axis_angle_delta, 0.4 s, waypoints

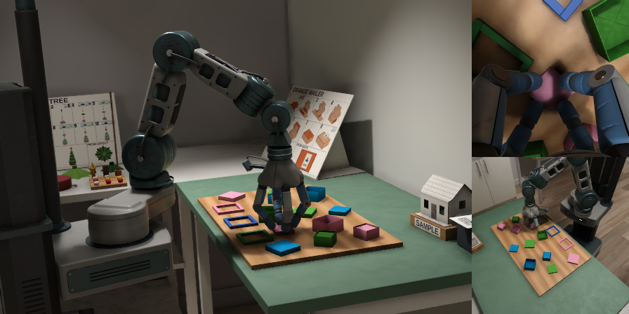R 437 -109 38, 0 0 -100, 95 -31 0, 35, tips 0 -27 157, 26 0 157, 0 27 157, -27 0 158. Base. Camera -341 -1416 535, 44 87 -21, 89 -46 -6

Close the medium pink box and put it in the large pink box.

position: 0.0 0.0 -0.1; rotation: 0.74 -0.63 0.23 0.5; gripper: 2.4; thumb: 0.0 0.5 0.0; index: -0.6 0.0 0.0; middle: 0.0 -0.6 0.0; ring: 0.7 0.0 0.0
base: 0.0 0.0 0.0
